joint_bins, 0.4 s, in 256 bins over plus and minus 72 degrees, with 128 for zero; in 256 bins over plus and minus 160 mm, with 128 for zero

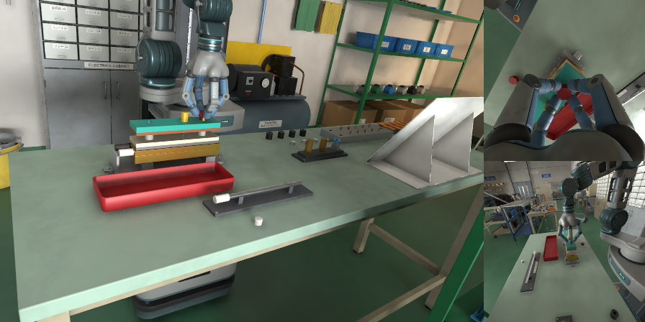R joints 62 -73 -10 126 0 64 13, 395 -98 148, 0 0 -100, 100 -4 0, 24, tips 0 -21 156, 21 0 157, 0 22 156, -21 0 157. Torso joints 527. Base. Camera 1212 -486 404, -77 50 -40, 49 86 14

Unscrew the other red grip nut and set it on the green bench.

130 125 130 126 128 128 42 15 128 128 128 128 128 128 128 128 128 128 128 128 128 128 128 128
